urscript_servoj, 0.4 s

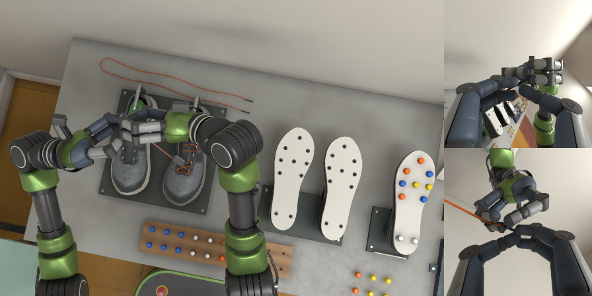R joints -17 41 92 42 -90 -81, 623 171 519, -13 99 -3, -59 -6 80, 0, tips 0 -4 130, 12 5 132, -12 3 131. L joints 17 19 98 127 -87 67, 619 157 491, 54 -84 11, -61 -30 73, 0, tips 0 9 129, 12 -8 130, -12 -8 131. Torso joints 674. Base. Camera 489 -66 1452, 13 4 -99, 19 -98 -1
servoj([-0.3043, 0.7180, 1.6036, 0.7398, -1.5656, -1.4087]) # right
rq_move(255) # right
set_thumb([0.000, -0.004, 0.130]) # right
set_index([0.012, 0.005, 0.132]) # right
set_middle([-0.012, 0.003, 0.131]) # right
servoj([0.3031, 0.3343, 1.7146, 2.2083, -1.5265, 1.1715]) # left
rq_move(254) # left
set_thumb([0.000, 0.009, 0.129]) # left
set_index([0.012, -0.008, 0.130]) # left
set_middle([-0.012, -0.008, 0.131]) # left
set_torso([0.674])
set_base([0.000, 0.000, 0.0000])

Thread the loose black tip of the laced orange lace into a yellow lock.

set_thumb([0.000, -0.001, 0.128]) # right
set_index([0.012, 0.001, 0.130]) # right
set_middle([-0.012, 0.001, 0.130]) # right
servoj([0.3023, 0.3365, 1.7142, 2.2083, -1.5244, 1.1726]) # left
rq_move(255) # left
set_thumb([0.000, 0.007, 0.129]) # left
set_index([0.012, -0.006, 0.130]) # left
set_middle([-0.012, -0.005, 0.131]) # left
set_base([0.000, 0.000, 0.0001])
